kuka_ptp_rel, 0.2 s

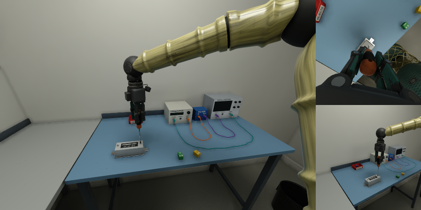R joints 149 20 49 104 143 73 123, 637 -11 217, 0 0 -100, -93 -36 0, 31. Torso joints 458. Base. Camera 141 -17 483, 91 -17 -39, -18 -98 0

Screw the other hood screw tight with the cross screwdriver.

PTP_REL {A1 -0.84, A2 0.95, A3 2.29, A4 -0.89, A5 -1.19, A6 2.33, A7 0.73}
GRIP(21.8)
SET_torso({t1 -0.8})
